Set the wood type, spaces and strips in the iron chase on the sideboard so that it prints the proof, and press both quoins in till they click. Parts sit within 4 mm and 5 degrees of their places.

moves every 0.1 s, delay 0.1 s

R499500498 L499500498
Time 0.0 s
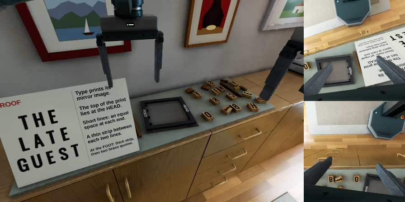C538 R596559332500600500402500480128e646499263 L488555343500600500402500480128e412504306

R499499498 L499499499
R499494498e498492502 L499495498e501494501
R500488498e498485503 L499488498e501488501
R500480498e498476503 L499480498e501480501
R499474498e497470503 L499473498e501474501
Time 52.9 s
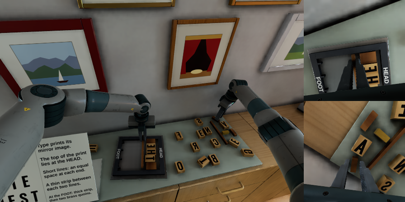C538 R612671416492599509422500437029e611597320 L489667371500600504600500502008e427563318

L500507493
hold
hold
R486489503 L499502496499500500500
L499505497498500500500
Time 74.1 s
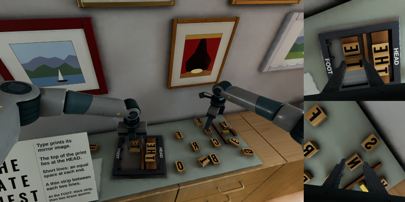C538 R588663394499600502561499579050e629585312 L479664356500600500600500502049e412558315

R562501514501537501500
R562502513501536501497
R560502512501536501500
R550505509500530500500
R535510506500521500500
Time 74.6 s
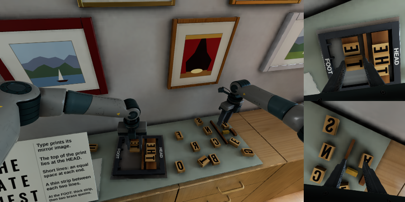C538 R612664400498600503591500542047e632584310 L479664356500600500600500502049e412558315

R519512503501512500500
R508510500
hold
hold
R500500498
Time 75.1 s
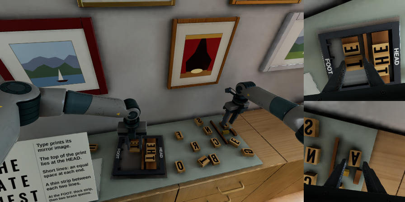C538 R619667401499600503596500528047e631585310 L479664356500600500600500502049e412558315

hold
hold
R498505499500501499500 L498505498
R498510499 L497509498
R498515499 L497516498
R498516499500500500500 L498520499
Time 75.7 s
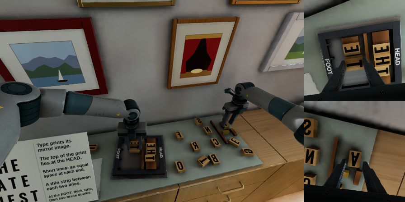C538 R619669402499600503596500528047e631585310 L479666356500600500600500502049e412559315

R498512498 L499519499
L499515499501499499500
L499510498
hold
L499502498500500500500
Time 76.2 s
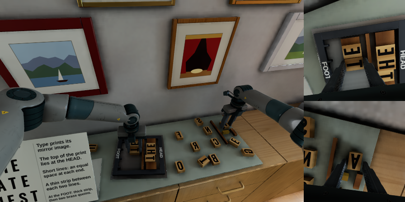C538 R619673401499600503596500528047e629587311 L478671357500600500600500502049e412563315

hold
hold
hold
L499500498
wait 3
R499499498500500500479 L499500498500500500510
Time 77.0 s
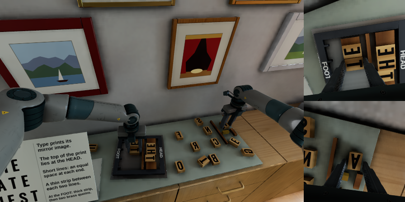C538 R619673402499600503596500528047e629587311 L478671357500600500600500502049e412563315

L499500498500500500505
R499500498
hold
hold
R499494497 L500494498
R499485497 L499487497
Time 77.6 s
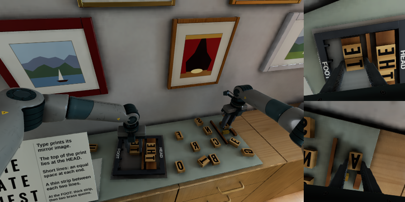C538 R619672402499600503596500528034e629587311 L478671357500600500600500502054e412563315

R493470494501499500500 L489476497501496500500
R485458489501497500500 L476468496500491500500
R468462482500492500500 L457472496500484501500
R451474476500487500500 L441483496499479501503
R437489471499483500500 L430495495499476501500
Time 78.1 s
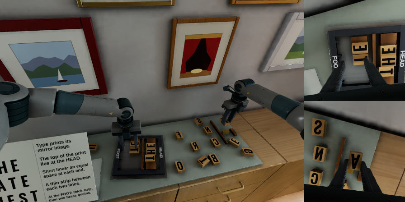C538 R611660398499600504594499534034e634583308 L468662356500600500599500515057e402556312

R430497469499481500500 L425502496499474501500
R427500469499480500500 L424505495499473501500e459506479
R426501468499480501500 L424505495499473501503
R426501468499480501500 L424504494499474501500
R426501467499480501500 L425504493499476501500
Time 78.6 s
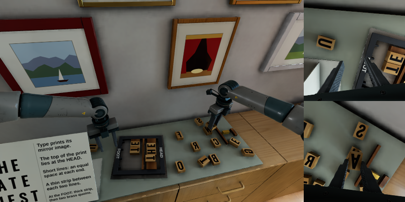C538 R588660388499600503584499555034e634584308 L443662355500600499589501545060e387555304

R426501468500480501500 L425504493500480501500
R426501468500480500500 L426503493500484501500
R427501468500480500500 L428503492500488501500e474508478
R426501468499480500500 L430502491501492501500e478508481
R427500468499480500500 L432501491501495501500
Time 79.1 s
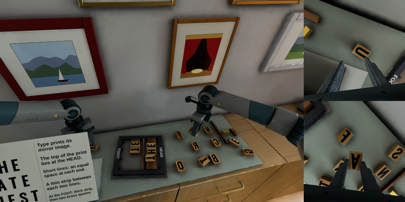C538 R560660377498600503566499575034e627588313 L416664354500600498576502565060e371555292

R427500468499480500500 L434501491
R427500468500480501500 L437500491501500501500
R427501468500480501500 L438500491
R427501468500480501500 L439500490501501501500
R428501468500480500500 L440500490501502501500
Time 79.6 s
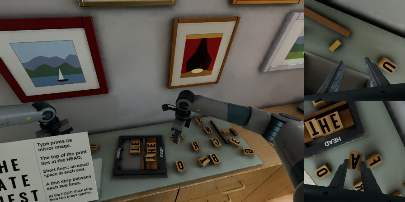C538 R532660365498600502544500590034e613593322 L391663351499600499575501567060e360555280

R427501468500480500500 L440500490e493509490
R427501468500480500500 L440500490501502501500
R428501468500480501500 L440500491502502501500
R428501468500480501500 L440500491
R430501469500480501500 L441500491502502501500
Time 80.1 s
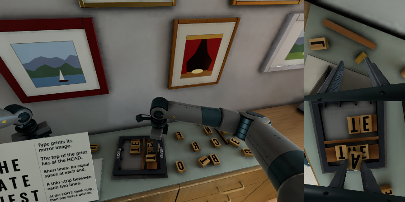C538 R505661354497600501519500598034e593597330 L368664348499600501576501565060e352556270

R433501470500481501500 L441499490
R448506476500485501500 L441500490501502501500
R465512483500490501500 L442500490
R482513490 L452504492
L467510493501501501500
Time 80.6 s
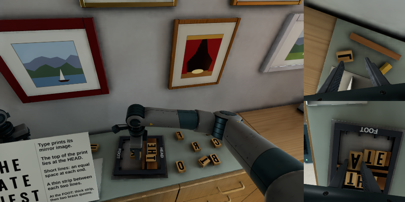C538 R484663345497600500498500600034e573600334 L346664346499600502578500563060e349559262

L482511495
hold
hold
hold
hold
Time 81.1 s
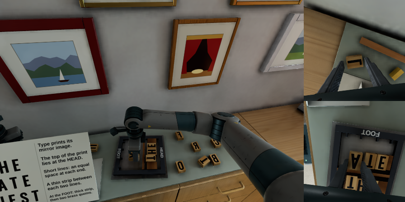C538 R482664344496600500497500600034e570601333 L339667345498600503578499562060e348561261

hold
hold
hold
R502500499
R503500499
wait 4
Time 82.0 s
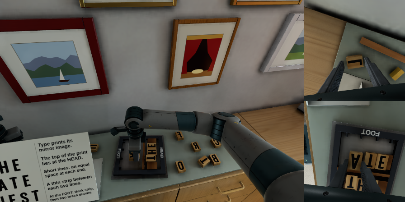C538 R483664345496600500497500600034e571601333 L339667345498600503578499562060e348561261

R502509497500499499500 L503505497
R502517497 L504510496499500501500
R502523497 L504515496
R501523498 L503515496
R501516498 L502511497
R501509498
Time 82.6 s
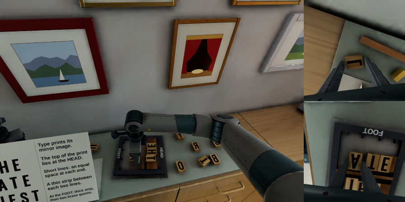C538 R483670344497600500497500600034e571604332 L340671344498600502578500562060e348563262

hold
L501500498
hold
hold
R502500499500500500500
hold
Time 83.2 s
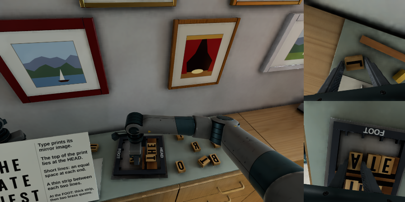C538 R483672344497600500497500600034e571604332 L340673344498600502578500562060e349564262

hold
hold
R501500499500500500510 L501499498500500501481
R501500498500500500504
hold
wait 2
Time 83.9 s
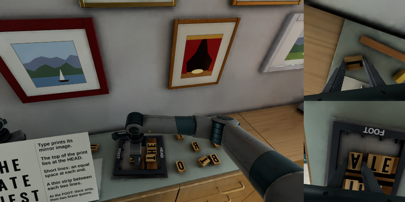C538 R483671344497600500497500600038e571604332 L340673344497600502578501562049e349564262

R501495498 L501492498
R501487499 L501483498
R512476502 L504467498500502500500
R527467506 L508452497500504500500
R548471513500499500500 L516444496500508501500
R565481518500498499503 L524444496499512501500
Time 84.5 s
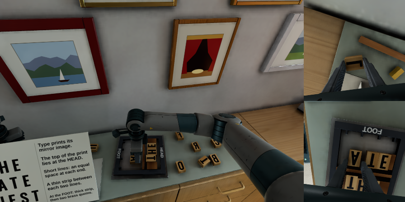C538 R485666345497600500497500600038e574601332 L341666344497600503579500561049e348560260

R576493522 L530449496498516502500
R581499524500498499500 L532454496498517502500
R583502525500498499500 L533457496498518502500e510483520
R584502524500497499503 L533458495498518501500e510483519
R583502524 L533457495498518501500e511482520
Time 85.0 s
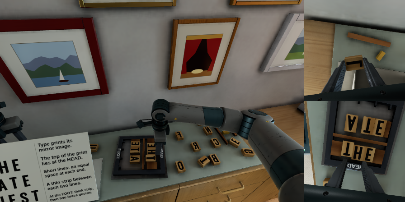C538 R515661354498600500494500600044e602594327 L351645344495600503590503543049e345549256

R584502524500498499500 L534457495498519501500
R584502524500498500500 L534457496498519501500
R584502524500498499503 L534457496498518502500
R584503524500497499500 L534457496497518502500
R583503525 L534457496497518502500
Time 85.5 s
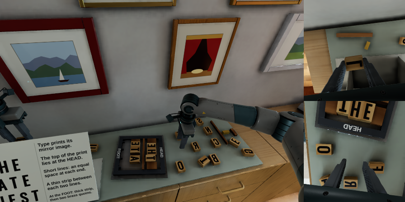C538 R546662364498600500491500600047e624587316 L364628343494600502598505520049e346541256

R583502525500497499500 L534457496497519501500
R583502525501498499503 L534458496497519501500
R583501524501498499500 L536460495497521501500e518482528
R584502524501498499500 L539462495497523501500e520480529
R584502524501498499500 L543466495497527500500
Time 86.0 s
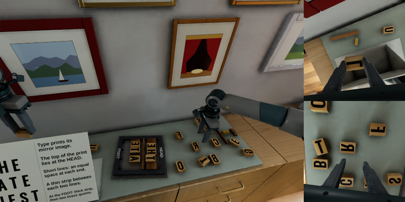C538 R577663374499600500487500599050e637581306 L377612342492600500599508494049e349534259

R584502524500498499503 L546470495496530499500
R583502525501498499500 L549476494495534498500
R582502524500497499500 L552483494495537498500
R581502523 L554490494495539497500
R577502522501498499504 L555495493495541496500
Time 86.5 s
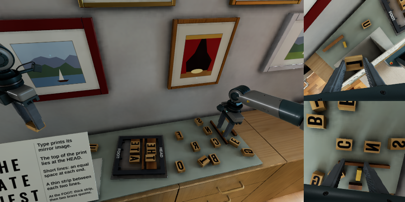C538 R606663383499600500485500599053e641579302 L392602341493600499590506458049e352528264

R561507517501498499500 L556497493495542495500e527500540
R541512511 L556499493495543495500
R521513505 L556499494496543495500
L556500493496543495500
L556500493496543494500
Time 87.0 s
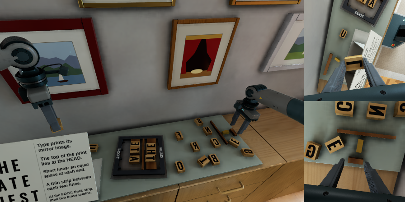C538 R628667390499600499482500598057e641579302 L413601339496600495554499416049e359527274

R500501498 L556500493496543494500
L555503493497543493500e533511539
L555508493498543494500e533513538
L553516494499543494500e533518537
L550524495499542494500e533524537
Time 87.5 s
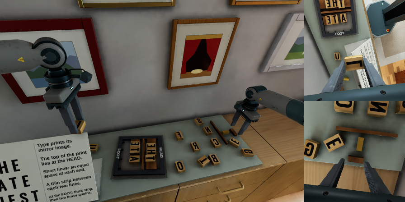C538 R629668390500600500482500598057e640580302 L435601337499600492500492400049e369528285

L546535495500541495500
L542543496501539495500
L538551496502538496500
L536555496502537497500
L534557496502536497500
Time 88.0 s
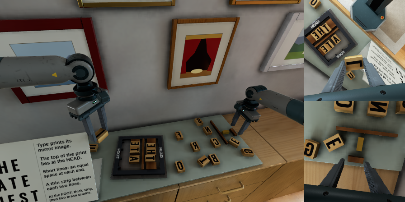C538 R629667390500600500482500598057e640579302 L452614336501600492448493415049e378536296

L534559496502536498500e531541526
L533559497502535498500
L533559497503535498500
L533559497503535498500
L533559496503536498500
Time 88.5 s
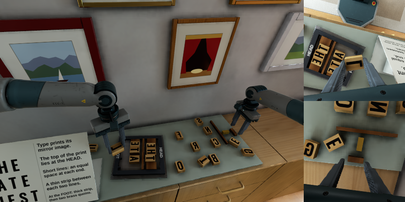C538 R628667390500600500482500598057e640579302 L465636335500600493414497449049e388550305

L532559497502535498500
L530557497502533499500
L523549497502525499500
L515540497502517499500
L508526497
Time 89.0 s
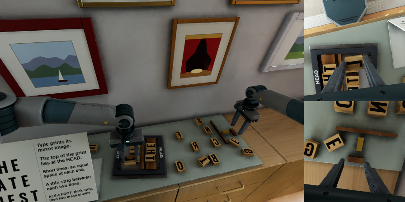C538 R628667390500600500482500598057e640579302 L478659335499600496400499493049e401566311

hold
hold
L500502498
hold
hold
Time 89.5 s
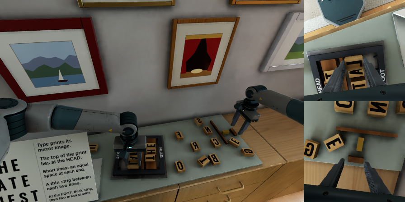C538 R628667390500600500482500598057e640579302 L479664335500600497400500498049e402569311

R498505500500500500504 L499504499
R497511500 L499507499
R496516500 L498510498
R497517499 L499510499
R498512499 L499508501
R499506499501500500500 L499505505
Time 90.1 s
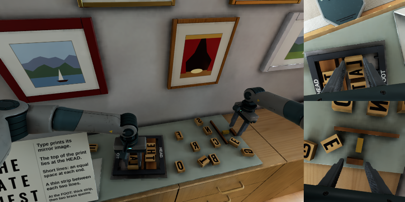C538 R628671390500600499482501598061e639581303 L479666335500600497400500498049e402570311

L499502507
L499501508
L500503505
R499500498 L500506502
L500509499
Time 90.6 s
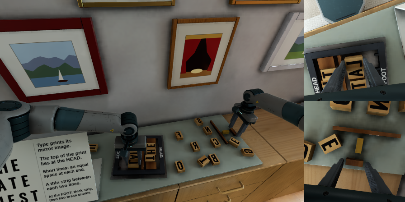C538 R628673391500600500482500598061e638582304 L479668338500600497400500498049e403571311

L499510498
L499509498
L499508498
L499506499
hold
